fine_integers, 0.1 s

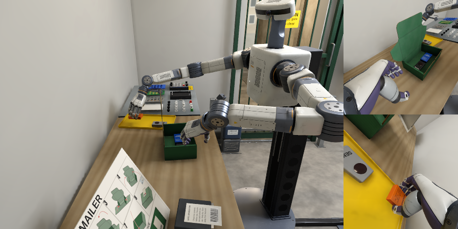R 762 -241 916, 33 -9 -94, 27 96 0, 45, tips 15 14 124, 21 73 125, 4 74 125, -13 69 122, -27 71 109. L 486 291 1033, -20 -37 -91, -87 49 -1, 54, tips 15 -12 124, 21 -82 126, 4 -82 126, -13 -82 121, -28 -84 109. Base. Camera 660 1113 1528, -8 -91 -42, -99 10 -3
76220,-24146,91634,3752,27692,-706,4457,1537,1391,12445,2105,7338,12534,391,7359,12514,-1285,6850,12195,-2722,7060,10921,48635,29097,103282,13845,-23797,3125,5435,1494,-1221,12437,2108,-8161,12579,400,-8150,12561,-1270,-8185,12140,-2763,-8399,10946,0,0,0

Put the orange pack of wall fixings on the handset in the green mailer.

73556,-24692,94334,5080,27501,-940,2959,1600,3005,12170,2075,6377,12413,400,6890,12391,-1271,6526,12109,-2726,7041,10920,48589,29084,103259,13827,-23828,3098,5446,1501,-1181,12466,2104,-8186,12565,403,-8167,12565,-1267,-8202,12142,-2767,-8317,10924,-19,7,-1
